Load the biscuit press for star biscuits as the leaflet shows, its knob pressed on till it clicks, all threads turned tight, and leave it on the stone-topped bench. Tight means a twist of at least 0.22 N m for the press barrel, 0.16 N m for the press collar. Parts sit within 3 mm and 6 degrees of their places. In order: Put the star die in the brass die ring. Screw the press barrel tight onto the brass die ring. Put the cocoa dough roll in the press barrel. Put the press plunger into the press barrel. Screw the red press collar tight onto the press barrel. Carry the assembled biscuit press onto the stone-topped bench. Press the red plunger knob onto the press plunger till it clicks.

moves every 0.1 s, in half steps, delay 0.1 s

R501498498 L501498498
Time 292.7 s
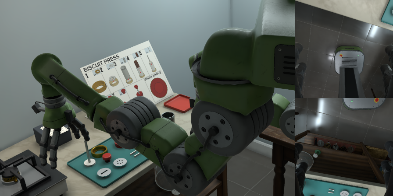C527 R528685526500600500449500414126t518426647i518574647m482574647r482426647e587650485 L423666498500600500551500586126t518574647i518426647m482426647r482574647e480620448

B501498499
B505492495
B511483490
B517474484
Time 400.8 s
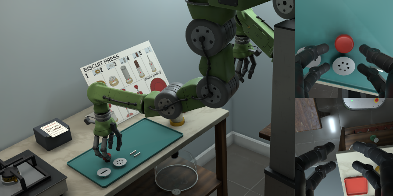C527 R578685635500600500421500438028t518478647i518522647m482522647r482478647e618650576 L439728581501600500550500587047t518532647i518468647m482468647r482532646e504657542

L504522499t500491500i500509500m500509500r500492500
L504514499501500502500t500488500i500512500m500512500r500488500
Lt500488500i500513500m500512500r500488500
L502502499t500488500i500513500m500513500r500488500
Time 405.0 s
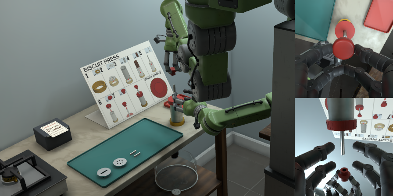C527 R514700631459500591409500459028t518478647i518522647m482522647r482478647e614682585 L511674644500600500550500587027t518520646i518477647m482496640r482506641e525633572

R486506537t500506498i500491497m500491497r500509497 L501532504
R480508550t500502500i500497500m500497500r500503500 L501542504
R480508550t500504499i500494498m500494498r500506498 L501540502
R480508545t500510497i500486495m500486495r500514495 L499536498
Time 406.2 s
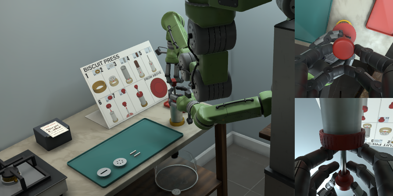C527 R508702646459500591409500459007t518488647i518511647m482511647r482484646e608681585 L512687645500600500550500587027t518520646i518477647m482496640r482506641e525641571

Rt500517491i500477487m500477487r500524489
Rt500515492i500479489m500479489r500520491
Rt500504498i500494498m500494498r500504498
Rt500498501i500502501m500502501r500496501
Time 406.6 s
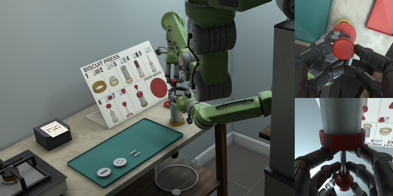C527 R508702646459500591409500459004t518489646i518509646m482509645r482489645e608681585 L512687645500600500550500587027t518520646i518477647m482496640r482506641e525641571

Rt500497501i500503501m500503501r500495501
Rt500497501i500504501m500503501r500495501
Rt500497500i500504500m500503500r500496500
Rt500494500i500508500m500507500r500493500
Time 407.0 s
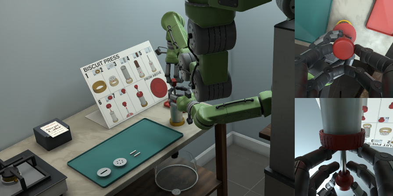C527 R508702646459500591409500459010t518486647i518512647m482512647r482484646e608681585 L512687645500600500550500587027t518520646i518477647m482496640r482506641e525641571

Rt500493500i500509500m500509500r500492501
R499498498m500508500r500495501
Rr500498501
Rr500501500
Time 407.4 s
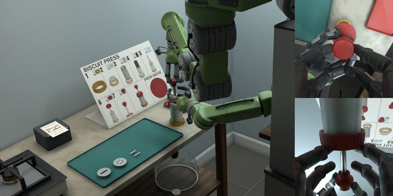C527 R508702646459500591409500459025t518479647i518520647m482520647r482477646e608681585 L512687645500600500550500587027t518520646i518477647m482496640r482506641e525641571

hold
R504498494
R512494474
R521490452
R523488445
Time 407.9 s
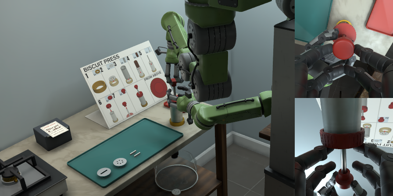C527 R509702644459500591409500459028t518478647i518522647m482522647r482478647e609681585 L512687645500600500550500587027t518520646i518477647m482496640r482506641e525641571

R522492449
R513494470
R506498487
hold
